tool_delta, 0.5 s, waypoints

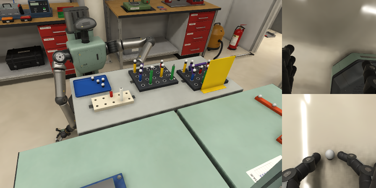R -773 1519 1037, -73 66 -17, -26 -3 97, 32, tips 0 -26 145, 23 99 133, 0 24 147, -23 94 136. L 8 1088 1278, 0 100 0, -87 0 -50, 126, tips 0 76 145, 23 -74 147, 0 -74 147, -23 -74 147. Base. Camera 1540, 3 65 76, 100 -4 0

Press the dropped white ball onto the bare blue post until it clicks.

R511499499501431495502t500500500i500505496m500501499r500508493 L500500500 B500500500
